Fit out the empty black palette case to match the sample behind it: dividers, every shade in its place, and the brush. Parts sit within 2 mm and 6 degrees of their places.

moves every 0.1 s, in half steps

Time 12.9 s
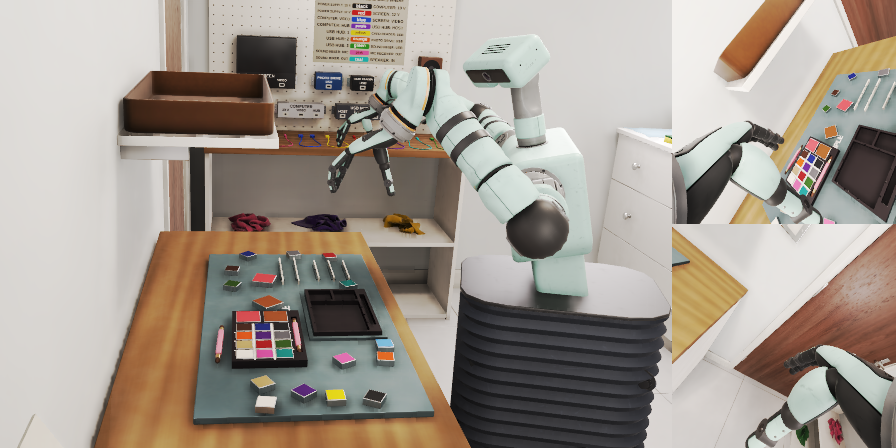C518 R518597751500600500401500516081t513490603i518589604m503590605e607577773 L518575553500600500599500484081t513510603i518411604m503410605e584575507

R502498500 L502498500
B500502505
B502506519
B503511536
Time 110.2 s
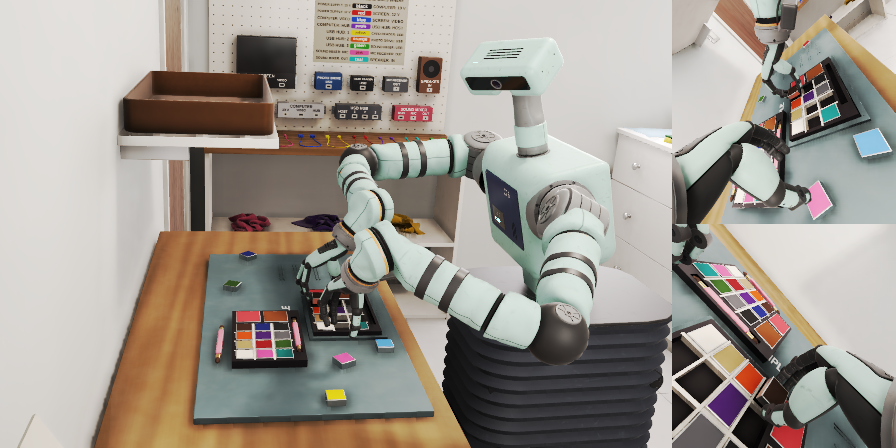C518 R501639580500600501401500486027t513517605i518557606m503557605e519589658 L513632532500600500563501423046t513490605i518432605m503431605e592608489

R498504502494494493500
R498506502496494493500
R500504502
R502502502500500500500
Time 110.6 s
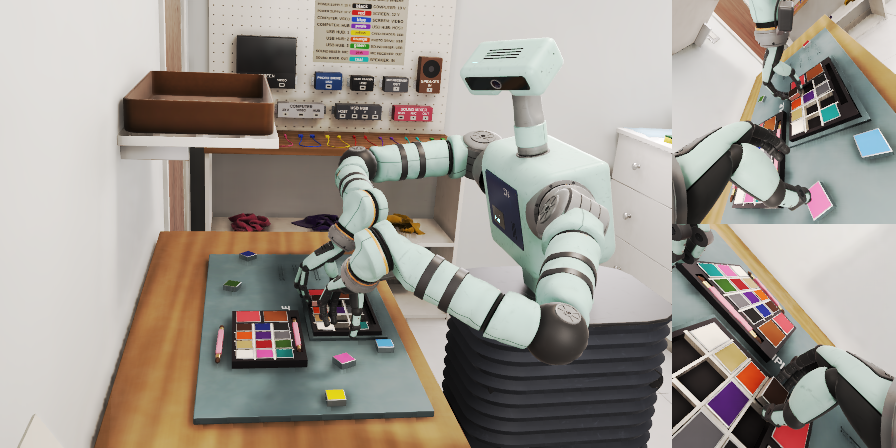C518 R500640579505600499402504482027t513517605i518557606m503557605e519590660 L512632532500600500563501422046t513490605i518432605m503431605e591608489

R502500502503500503500
R502498502504500507500
R504498501504500507500
hold
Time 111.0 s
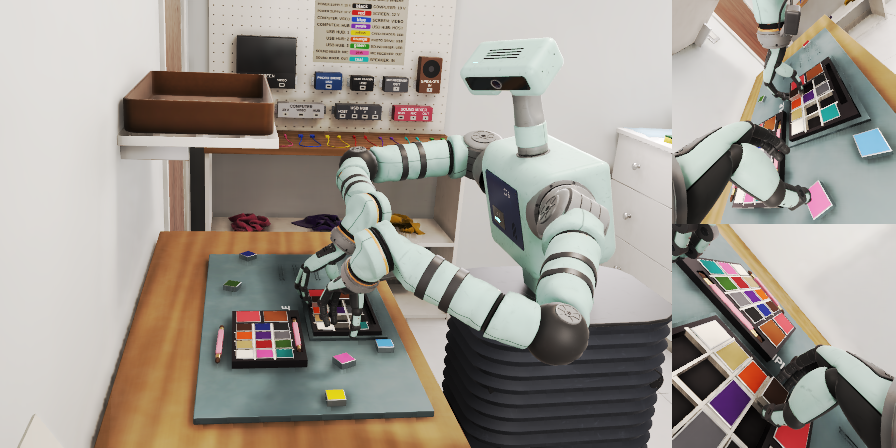C518 R500641579501600501402501482027t513517605i518557606m503557605e519590658 L513632532500600500563501422046t513490605i518432605m503431605e591608489

R502498502
hold
hold
R503498503500494500500t500502500i500498500m500499500
R503498503498488500500t500501500i500500501m500500501
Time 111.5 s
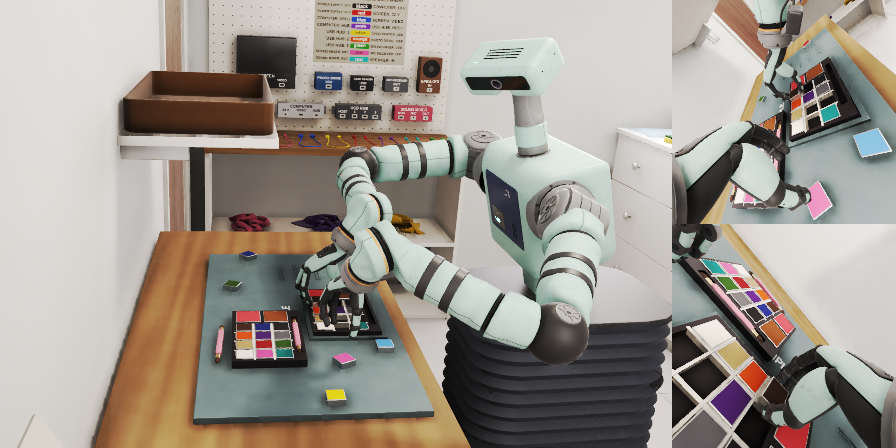C518 R500641579500600501402500480027t513517605i518557606m503557605e519590659 L513632532500600500563501422046t513490605i518432605m503431605e591608489

Rt500499500i500501500m500501500
Rt500498500i500502500m500502500
R502498502500498500500t500497500i500503500m500503500
Rt500497500i500503500m500503500
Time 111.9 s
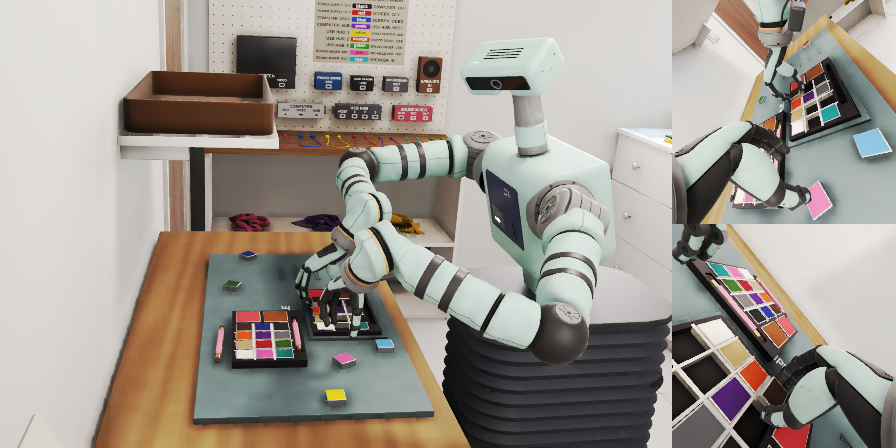C518 R500641579500600501403500477031t513515605i518558606m503559606e519591660 L513632532500600500563501422046t513490605i518432605m503431605e591608489

Rt500493500i500512500m500509500
R500496502500502500500t500495500i500513499m500509500 L499496504
R500484502502508500500t500497500i500509499 L486498519500494500500
R501472504502510500500i500502500 L468500540500488500500
